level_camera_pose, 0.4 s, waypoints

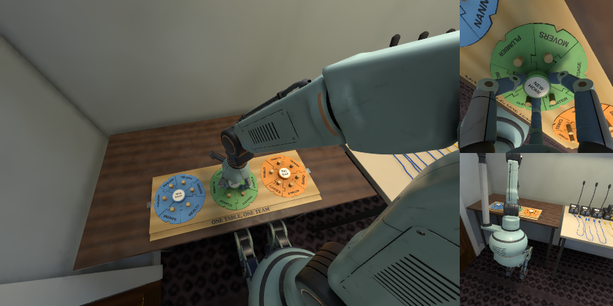R 15 534 228, -5 100 -2, 86 5 51, 41, tips 0 -27 146, 25 15 145, -26 15 146. Base. Head -12 56. Camera 1358, 0 83 56, 100 0 0
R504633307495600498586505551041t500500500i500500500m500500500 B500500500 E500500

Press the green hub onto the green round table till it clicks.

R504636307495600498586505551026t500527486i467481478m535480478
